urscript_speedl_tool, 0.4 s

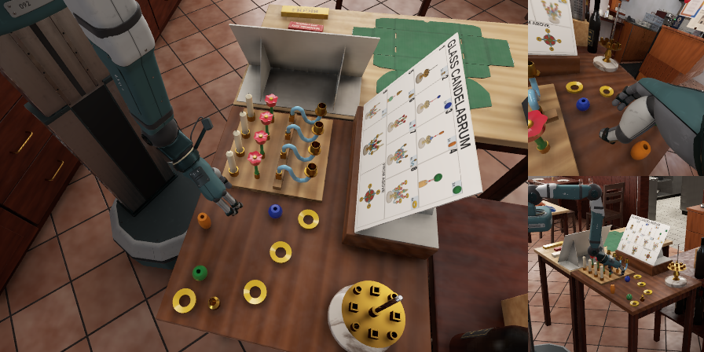R -112 694 364, 39 91 14, 40 -4 -91, 52, tips 15 14 124, 21 81 125, 4 81 126. Base. Camera 799, -4 86 52, 100 5 0

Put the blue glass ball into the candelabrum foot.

speedl(in_tool([0.142, 0.095, 0.132, 0.12, 0.02, -0.09]), a=5)
rq_move(111)
set_thumb([0.000, 0.000, 0.000])
set_index([0.000, 0.000, 0.000])
set_middle([0.000, 0.000, 0.000])
set_base([0.000, 0.000, 0.000])
